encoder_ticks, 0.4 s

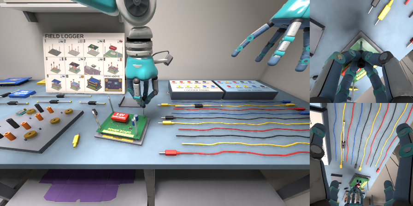R joints 80 72 -74 98 -73 81 75, 467 -302 206, -4 18 -98, -83 54 13, 126, tips 0 -73 123, 72 0 123, 0 72 123, -72 0 123. L joints 90 27 -90 91 -88 73 -22, 430 36 97, 0 0 -100, -22 -98 0, 7, tips 0 10 123, 10 0 123, 0 -10 123, -10 0 123. Torso joints 506. Base. Head 0 34. Camera 165 0 268, 82 0 -57, 0 -100 0
2957,2870,1204,3167,1216,2965,2904,126,0,-73,123,72,0,123,0,72,123,-72,0,123,3068,2359,1022,3082,1044,2877,1795,7,0,10,123,10,0,123,0,-10,123,-10,0,123,506,0,0,2048,2049,2439

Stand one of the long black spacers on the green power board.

2957,2870,1204,3167,1216,2965,2904,126,0,-73,123,72,0,123,0,72,123,-72,0,123,3027,2331,989,3051,1005,2836,1793,0,0,5,120,4,1,120,-1,-3,119,-2,1,119,506,0,0,2048,2050,2439
